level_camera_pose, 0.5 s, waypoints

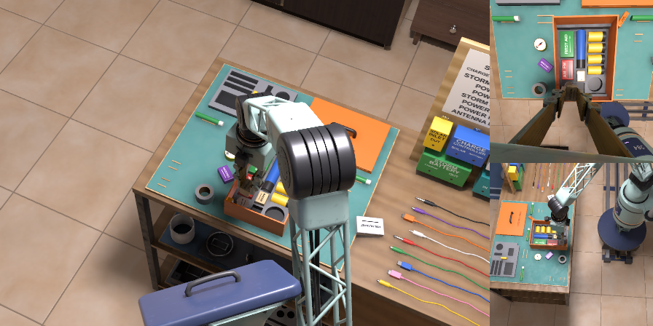R 70 1647 1002, -2 100 1, 84 2 -54, 29. Base. Camera 2612, 3 84 54, 100 -4 0
R517912501498600501584502446029 B500500500

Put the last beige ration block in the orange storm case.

R524916495499600500591501459021
